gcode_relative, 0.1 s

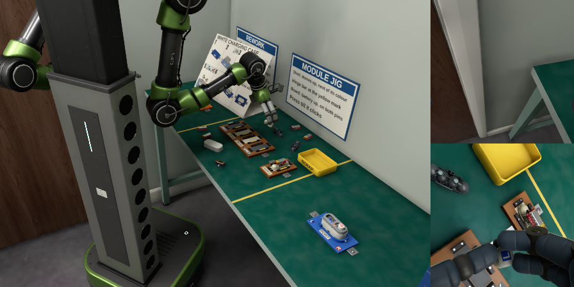R 256 -479 920, -25 -55 -80, -81 -33 48, 5, tips 0 -12 129, 12 5 129, -12 15 130. L 304 268 948, 67 47 -57, 58 -82 0, 126, tips 0 75 145, 12 -74 147, -12 -74 147. Base. Camera -815 -770 1551, 75 37 -55, 45 -89 1

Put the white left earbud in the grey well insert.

T1 G91 G1 X-17.9 Y-18.7 Z-0.9 A-1.6 B0.1 C-5.9 S0.0
